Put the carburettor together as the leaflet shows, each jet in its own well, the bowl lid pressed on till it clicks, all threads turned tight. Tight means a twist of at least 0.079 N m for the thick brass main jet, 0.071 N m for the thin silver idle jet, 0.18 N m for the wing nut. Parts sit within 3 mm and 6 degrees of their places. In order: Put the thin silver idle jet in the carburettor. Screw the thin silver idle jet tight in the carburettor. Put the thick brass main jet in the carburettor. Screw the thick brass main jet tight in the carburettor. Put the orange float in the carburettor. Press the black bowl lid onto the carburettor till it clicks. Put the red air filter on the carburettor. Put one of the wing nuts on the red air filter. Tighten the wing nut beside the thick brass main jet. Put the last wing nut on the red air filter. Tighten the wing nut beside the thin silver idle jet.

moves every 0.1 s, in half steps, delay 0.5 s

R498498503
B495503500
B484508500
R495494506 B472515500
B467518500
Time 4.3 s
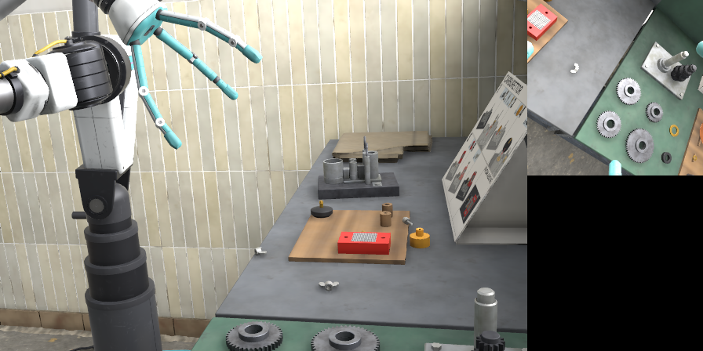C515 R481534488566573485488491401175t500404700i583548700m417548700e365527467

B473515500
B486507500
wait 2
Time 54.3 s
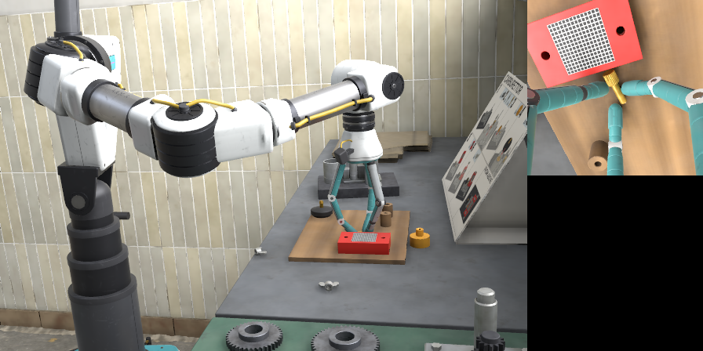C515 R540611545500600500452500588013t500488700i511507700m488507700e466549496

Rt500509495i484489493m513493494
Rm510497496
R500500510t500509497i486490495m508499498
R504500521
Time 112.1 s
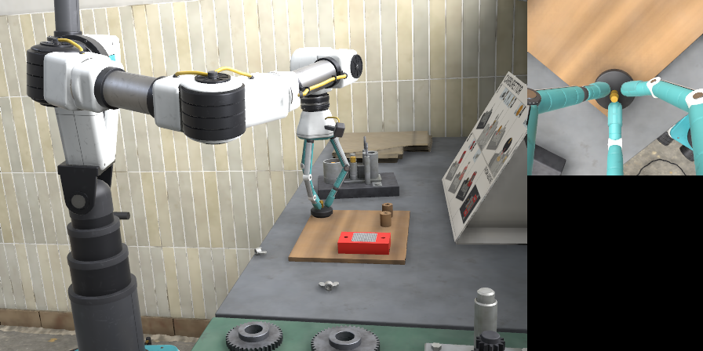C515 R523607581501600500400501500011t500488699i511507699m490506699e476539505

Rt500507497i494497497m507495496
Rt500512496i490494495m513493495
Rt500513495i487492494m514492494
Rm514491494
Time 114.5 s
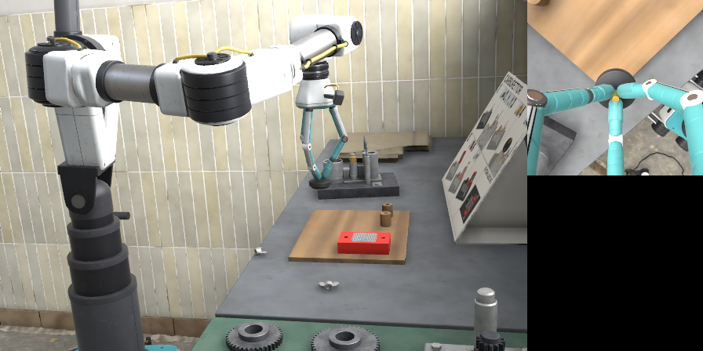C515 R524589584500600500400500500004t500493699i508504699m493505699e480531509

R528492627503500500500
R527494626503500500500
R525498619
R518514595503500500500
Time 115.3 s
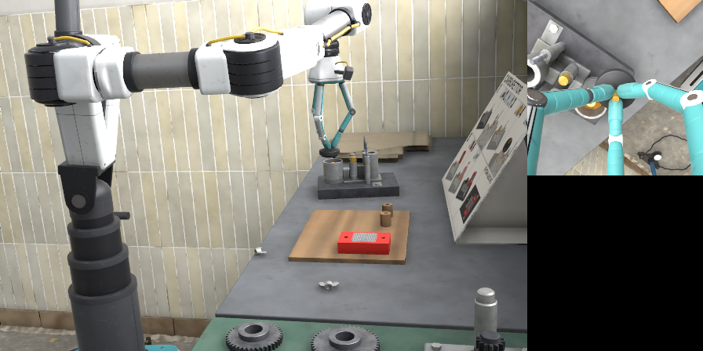C515 R533583623499600502400499500004t500493699i508504699m493505699e493526544

hold
hold
hold
R499500502
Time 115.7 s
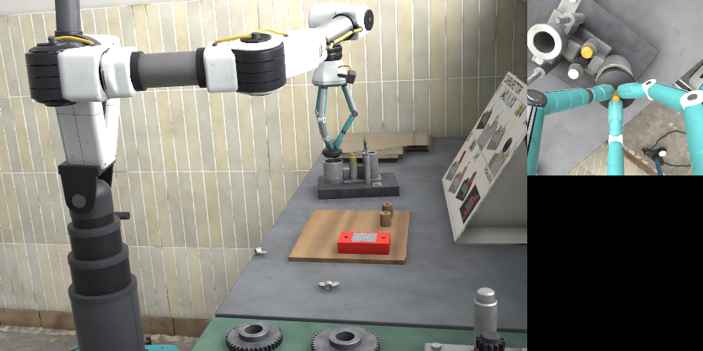C515 R535587631499600503400499500004t500493699i508504699m493505699e494528551

R499504502498500499500
R499510502
R496512502
R496512502498500499500
R496510502
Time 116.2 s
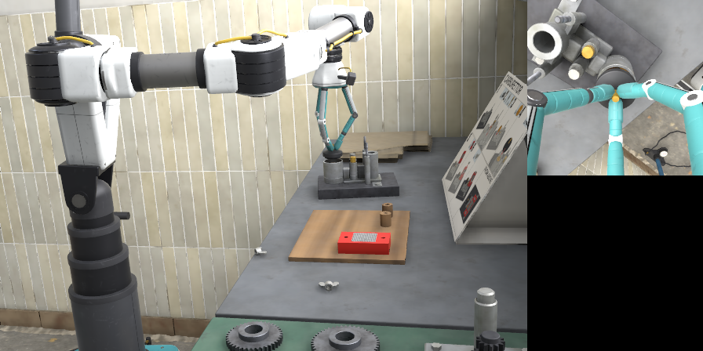C515 R535588631499600503400499500004t500493699i508504699m493505699e494528550

R499510502
R499510502
R499510502
R499514502t500510497i488493495m511491495
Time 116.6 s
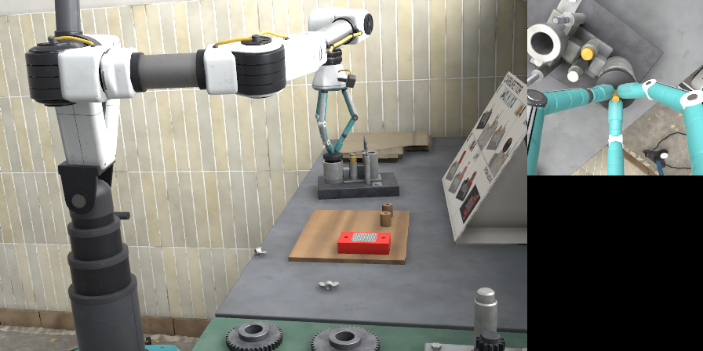C515 R535590630500600502400500500004t500493699i508504699m493505699e494529551

R499516502t500511496i487492494m512490494
R499518502
hold
hold
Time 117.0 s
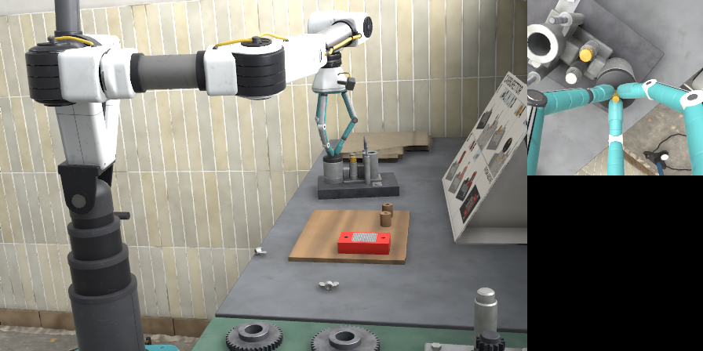C515 R535591630500600502400500500003t500493699i508505699m493505699e494530551

R499512502t500508497i490494496m510492496
R499508502t500503499i496498499m504497499
R499504502t500499500i501500500m499500500
R499500502t500499500i501501500m499501500
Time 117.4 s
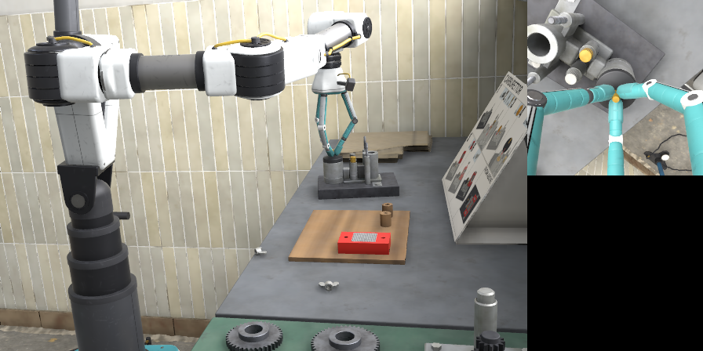C515 R535591630500600503400500500003t500493699i507504698m493505699e494530551

R499498502t500498500i502501500m498501500
R499494502t500497500i502501500m497501500
R497474500t500494500i505503500m495503500
R496456492502500497500t500489501i512506501m490505501
R497456465515502487500t500485501i514508501m487507501
R497474432529504475500t500483500i515509501m485508501
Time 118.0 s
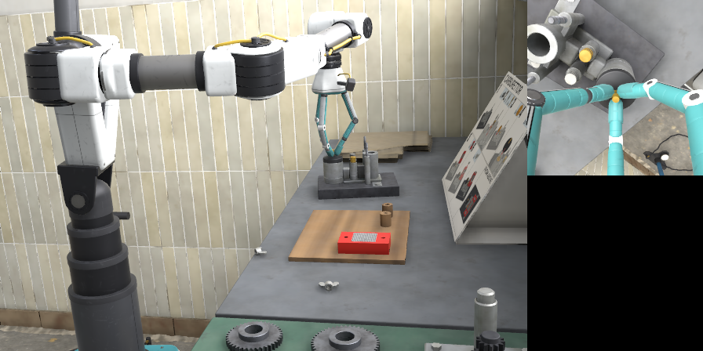C515 R535591630500600502400500500006t500491699i508505698m492506698e494530551

R496494399544508463500t500483500i515509501m485509500
R494508380551508456500t500483500i515509500m485509500
R493516371558508454500t500486500i512507500m487507500
R491520370558508454500m492504500
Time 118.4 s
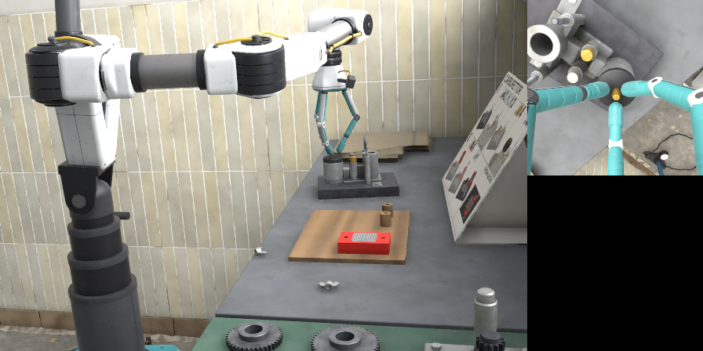C515 R535587630501600503400501500025t500482699i517510699m484510699e494528547

R493522371557508455500i503501500
R494522372552508459500
R497522369543506467500
R500520369531506479500e343516395
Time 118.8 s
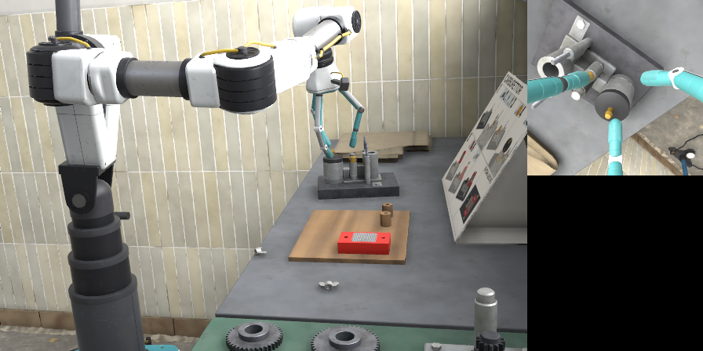C515 R537586616521594525402520507070t500459700i536521700m465521700e482537513

R505518368516506492500e379496425
R508516370504508505500
R510512374487508520500
R513510381472508534500
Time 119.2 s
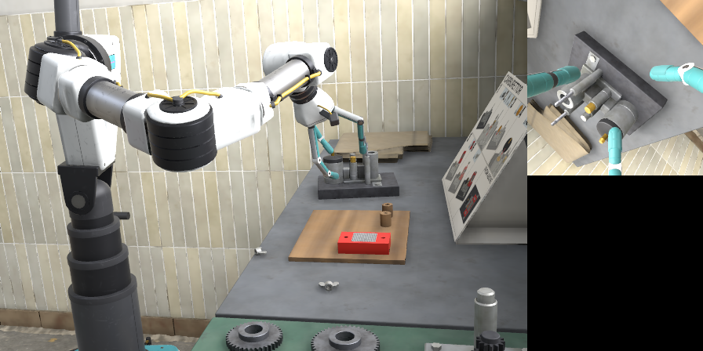C515 R537589596544575550410539520081t500453699i541523700m459523700e454549485

R513508387459506544500
R514508393450506550500
R514508393446508552500
R514506393443508552500
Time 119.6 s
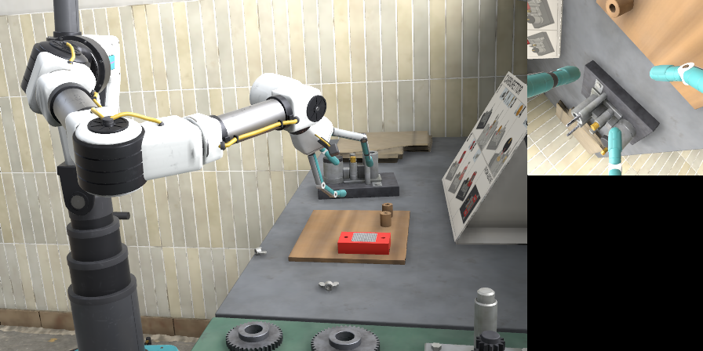C515 R539592575548568555413540527081t500453699i541523700m459523700e438548475

R514508393442510553500
R515508398444508550500
R509504426456506537500
hold
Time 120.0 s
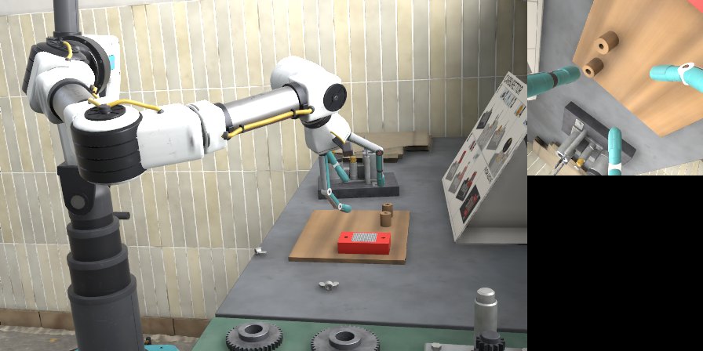C515 R540595555532587537406525523081t500453699i541523700m459523700e446542478

hold
R498496496
hold
hold
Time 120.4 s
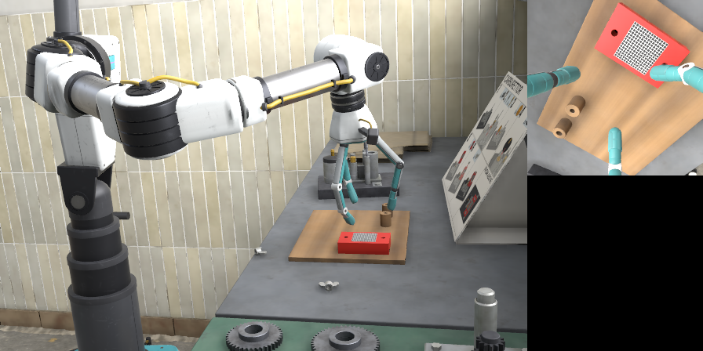C515 R541598536506599509403504523081t500453699i541523700m459523700e460536487

R502526491500502500500
R503552482
R503570480
R501566486
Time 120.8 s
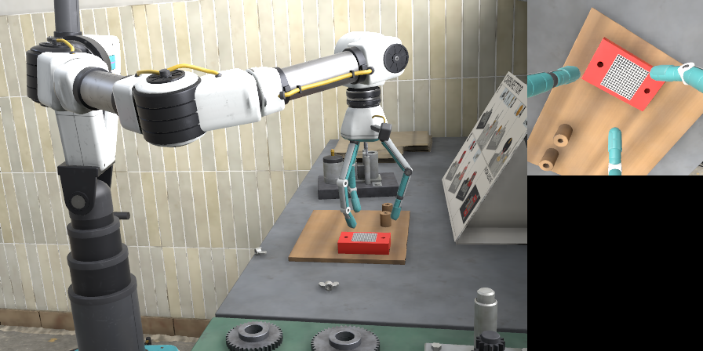C515 R541598532500600501403500524081t500453699i541523700m459523700e463535489

R499544494500500500500
hold
hold
hold
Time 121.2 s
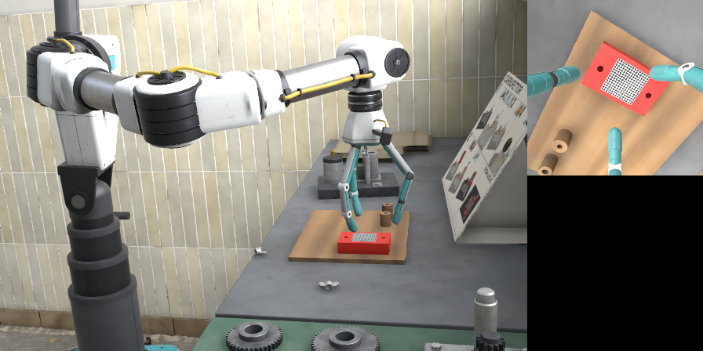C515 R541603530500600501403500524081t500453699i541523700m459523700e462538489

hold
Rt500503500i497499500m502499500
Rt500505500i496498500m504498500
Rt500505500i496498500
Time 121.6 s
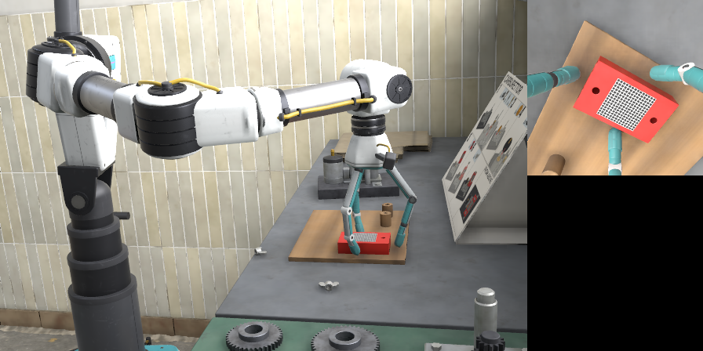C515 R542611529500600501403500524081t500453699i541523700m459523700e462540489

Rt500505500i496497500m504497500
Rt500505500i496497500m504497500
Rt500505500i496498500m504497500
Rt500505500i495498500m505498500
Rt500499500i495498500m505498500
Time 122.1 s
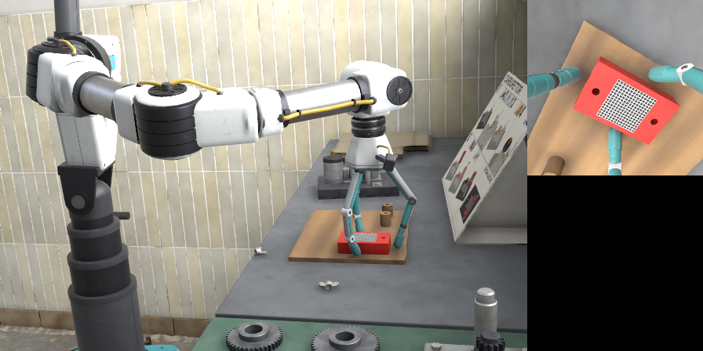C515 R542611529500600501403500524074t500457699i538522700m462522700e462540489

Rt500501500i498499500m502499500
Rt500506499i493496499m507496499
Rt500511498i488493497m513493497
Rt500512497i485492496m516492496
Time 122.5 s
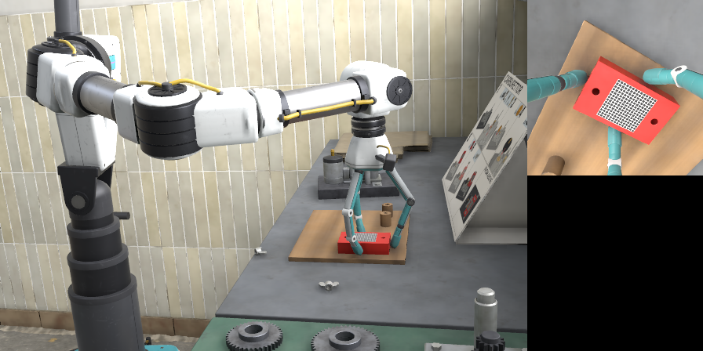C515 R542611529500600501403500524064t500463700i534519700m466519700e462540489

Rt500510498i485492496
Ri485493497
Rt500508499
R499490502i485494497
R499480502
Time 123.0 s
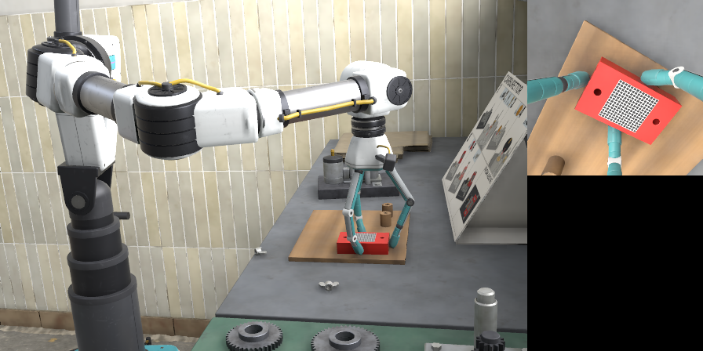C515 R542611529500600501403500524059t500466699i532517699m467518700e462540489

R499460502
R498442503
R498424503
R498418503i484495497m516493497
R498436503
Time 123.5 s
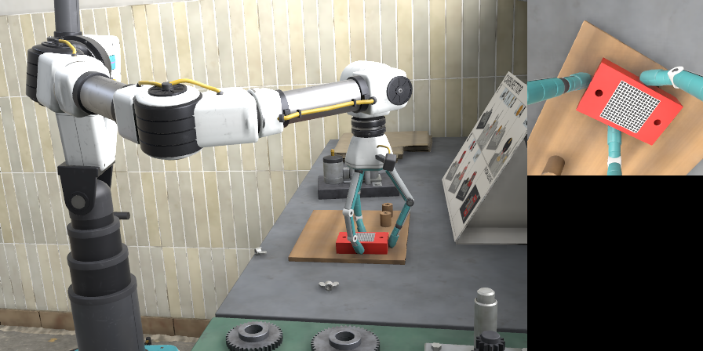C515 R542610529500600501403500524058t500467699i532517699m468518699e462540489

hold
hold
Rm517494497
hold
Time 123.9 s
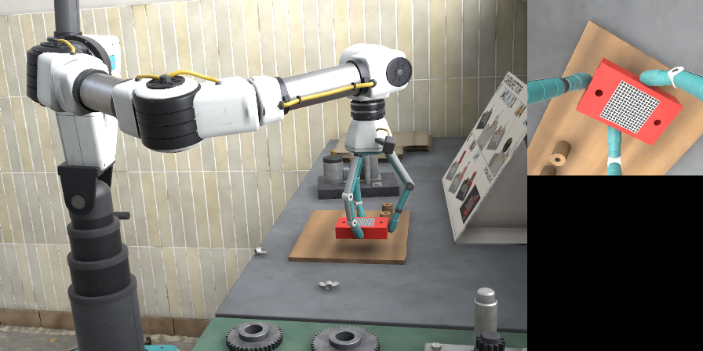C515 R542600529500600501403500524058t500467699i531518699m468518699e462536488

R497496500
hold
hold
R497496500
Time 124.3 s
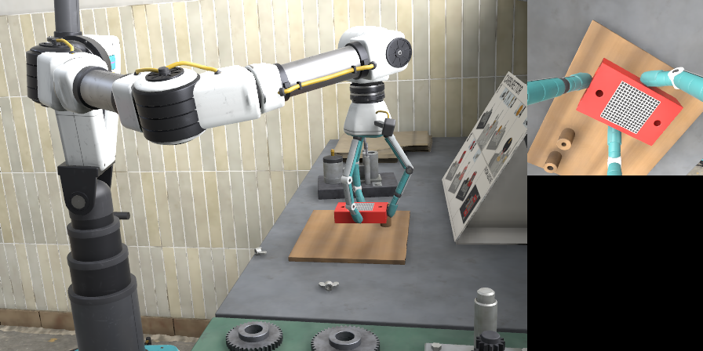C515 R542596529500600501403500524058t500467699i531518699m467518700e462534489

hold
Ri483495496m517495496
hold
Rt500506499i484496497
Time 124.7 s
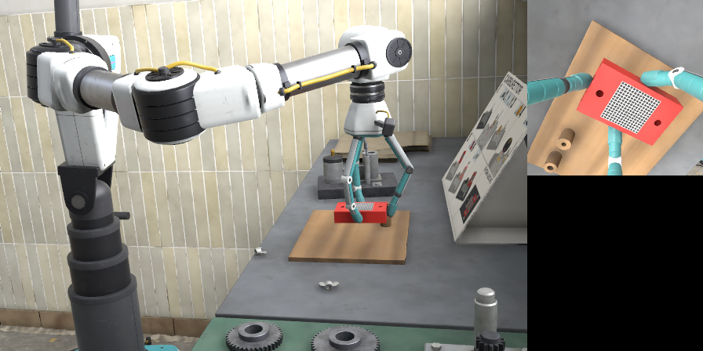C515 R542596529500600501403500524058t500467699i531518699m468519700e462534489

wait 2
R500458523500508500500e513480510
R503422542500518500500
R505392562500524500500
R505388572500528500500
R508398582500532500500
R509414590499538502500e542446550
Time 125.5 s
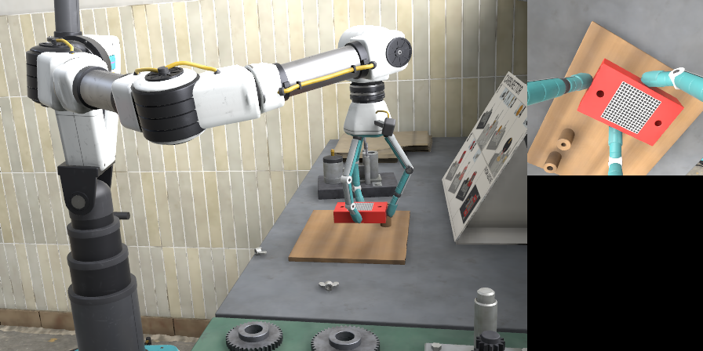C515 R542595529500600501403500525058t500468699i531519699m468519699e463534489

R511434601499542502500e546450558
R512452613500548500500e545462560
R514472624500552500500
R514486629500554500500
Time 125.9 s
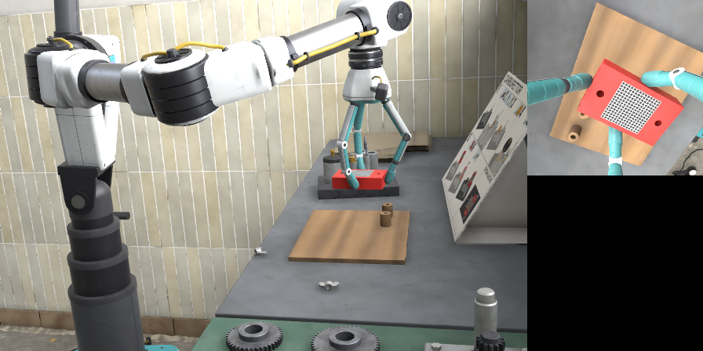C515 R543578539500600501408500539058t500468699i531519699m468519699e468526494

R515494635502556501500
R514496637501558498500
R514496639501558498500t500505499i483496496m517496496
R514496639501558498500
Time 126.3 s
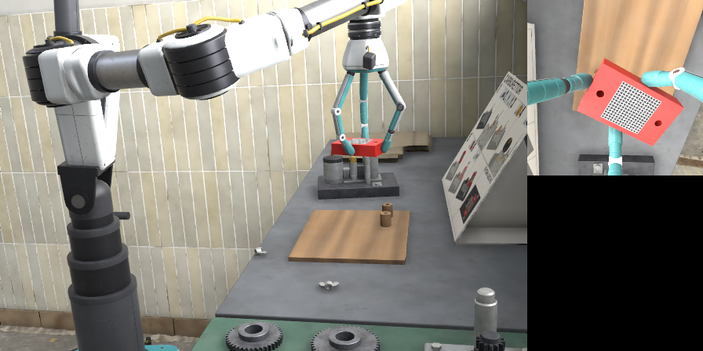C515 R545570556500600501421500561058t500468699i531519699m468519699e476519504

R514496639501558498500t500504499i484496497
R514498637501558498500
R514500637501558498500m517495497
R514506637503556500500i483496497
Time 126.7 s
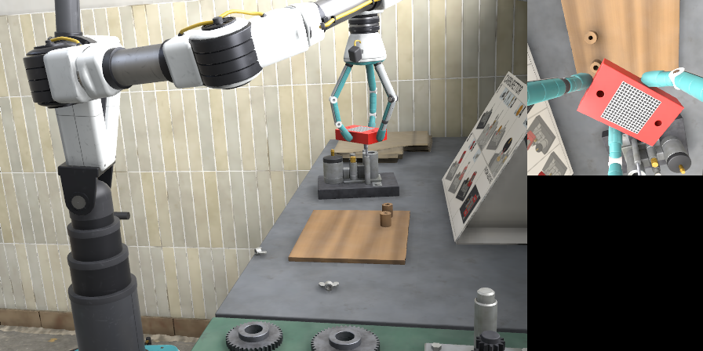C515 R548569578500600501444499583058t500468699i531519699m468519699e485518518

R515516635503556500500
R514528627500554500500
R509544600500542500500
R505552569501528498500i483495497
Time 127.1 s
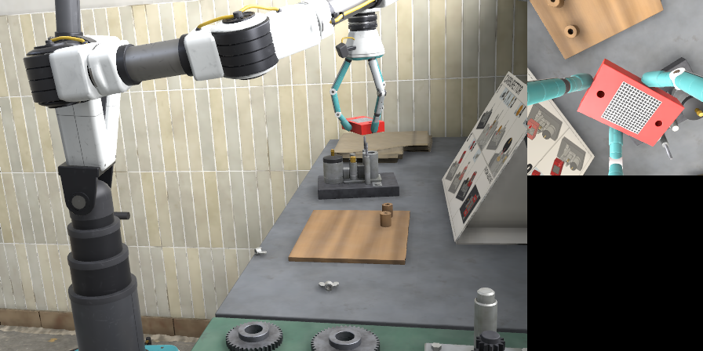C515 R551569600501600501473499596059t500468699i531520699m468520699e491517536

R500542536m518496497
hold
hold
R498500503500502500500m517495497
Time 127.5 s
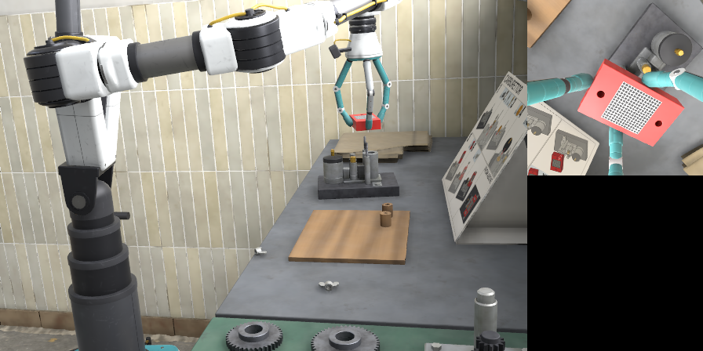C515 R554574620500600501502499600059t500468699i531520699m468520699e494518554

hold
hold
hold
R497502500
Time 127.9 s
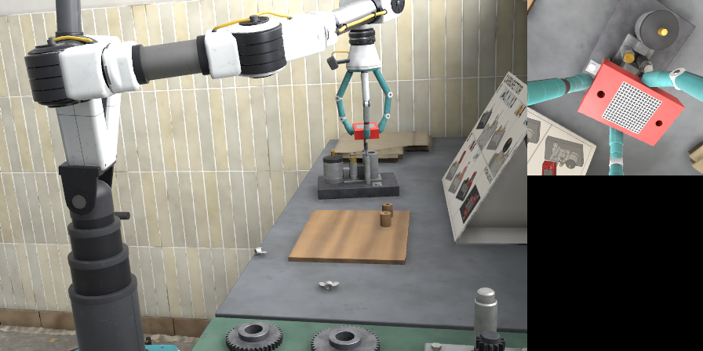C515 R554579624501600502508498600059t500468698i531520699m468520699e494521557

R496508502
R496512502
R496514502
R497512500
R499510502
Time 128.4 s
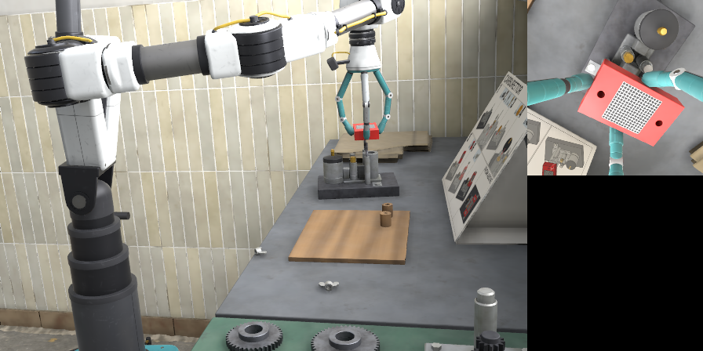C515 R554579624501600502509498600059t500468698i531520699m468520699e494521557

R499506502
hold
hold
hold
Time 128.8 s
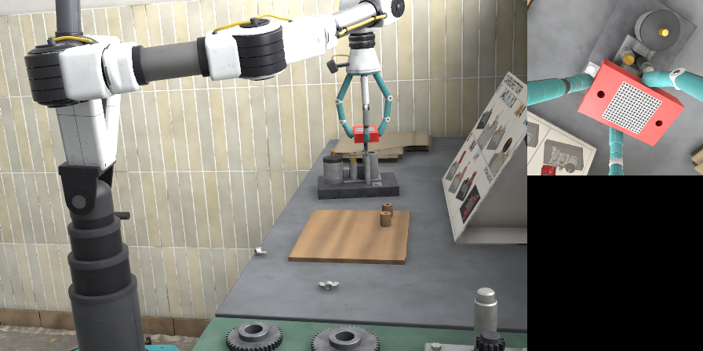C515 R554582624501600502509498600059t500468698i531520699m468520699e494522557

hold
hold
hold
R498498503
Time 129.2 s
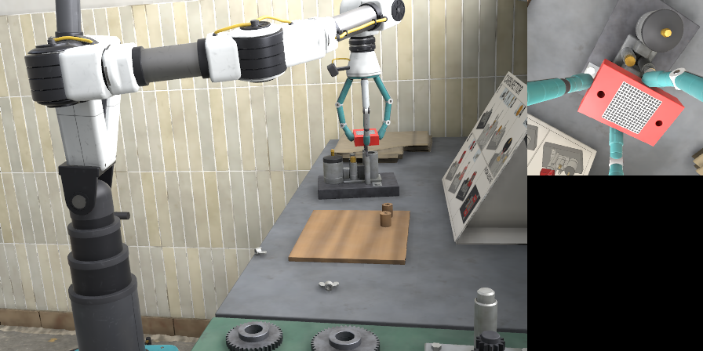C515 R554583624501600502509498600059t500468698i531520699m468520699e494522557

Rt500503500
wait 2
R498508503i483495496
R498520503500502497500
R496530502
R496530502
R497526500
R499518502
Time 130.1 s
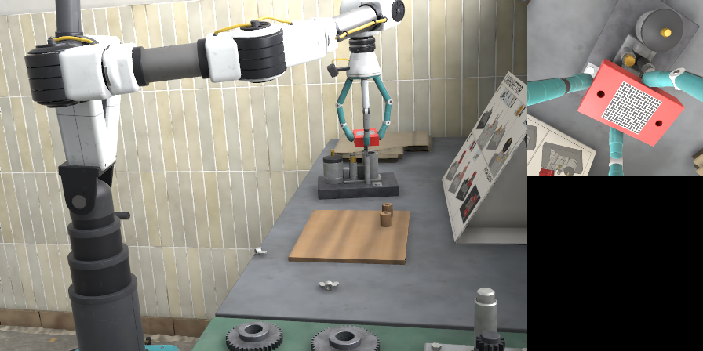C515 R554583624501600502509498600059t500468699i531520699m468520699e495523557

hold
R498504503
hold
hold
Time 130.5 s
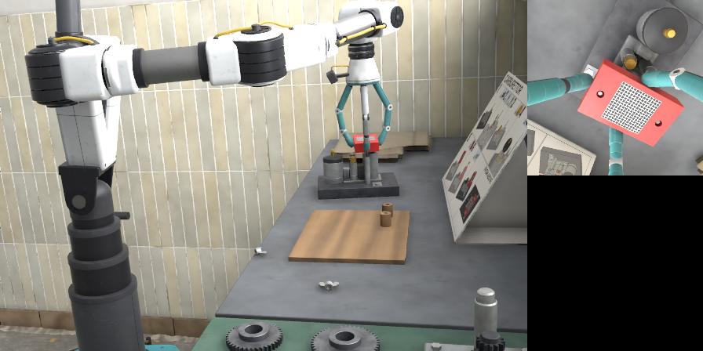C515 R554588624502600502510498599059t500468699i531519699m468520699e495525556

hold
R497500500i488497498m513496498
Rt500501500i496499500m504499500
Rt500499500i501500500m499500500
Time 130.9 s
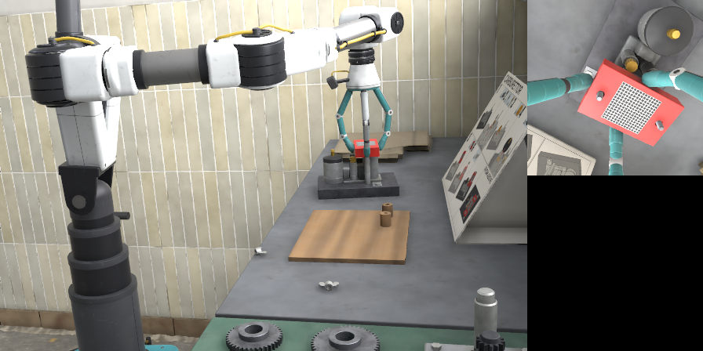C515 R554590624502600502510498599059t500468699i531519699m468520699e495526556

Rt500498500i501501500m499501500
Rt500498500i501501500m499501500
Rt500497500i502501500m499501500
Rt500493500i505503500m496503500
Rt500491500i506503500m495503500
Ri503501500m496501500
Rm500499500
